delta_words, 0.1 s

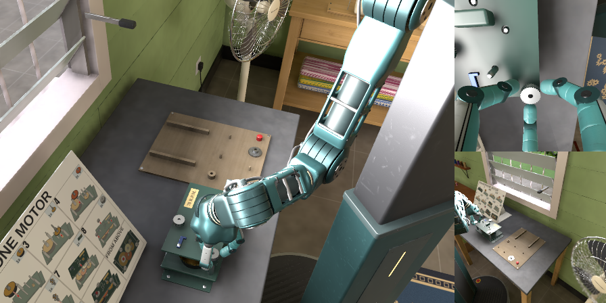R 40 795 504, 0 100 0, 67 0 -74, 32, tips 0 -25 153, 21 12 152, -21 12 153. Base. Camera 892, 6 70 71, 100 -9 0

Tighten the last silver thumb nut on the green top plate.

R right 1 down 1 away 1 ccw 6 open 1t500500500i501500500m500500500 B500500500
